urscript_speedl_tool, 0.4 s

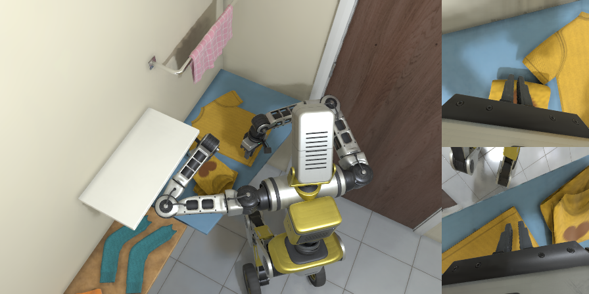R 119 1499 836, -18 97 -14, -70 -22 -68, 14. L -113 1487 813, -33 92 19, 77 15 62, 8. Base. Camera 1554, 0 86 50, 100 0 0

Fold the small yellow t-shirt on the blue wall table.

speedl(in_tool([-0.021, 0.060, 0.019, -0.19, -0.06, 0.24]), a=5) # right
rq_move(232) # right
speedl(in_tool([-0.047, -0.101, 0.000, -0.01, -0.10, 0.36]), a=5) # left
rq_move(255) # left
set_base([0.000, 0.000, 0.000])
